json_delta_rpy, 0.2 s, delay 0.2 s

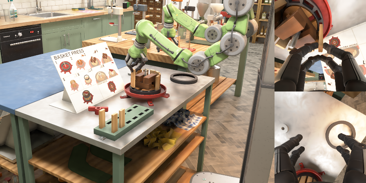R 479 -342 193, 5 -19 -98, -98 -21 -1, 89, tips 19 -52 147, 18 53 147, -18 53 147, -18 -52 147. L 571 69 173, 32 -32 -89, 70 71 0, 6, tips 18 12 146, 18 -10 146, -18 -5 145, -18 5 145. Base. Camera 87 1549 630, 28 -89 -36, -95 -30 2

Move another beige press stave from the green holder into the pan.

{"left": {"position": {"x": -1.5, "y": 1.1, "z": -5.1}, "rotation": {"roll": -0.8, "pitch": -0.3, "yaw": 0.5}, "grip": 0.00}}
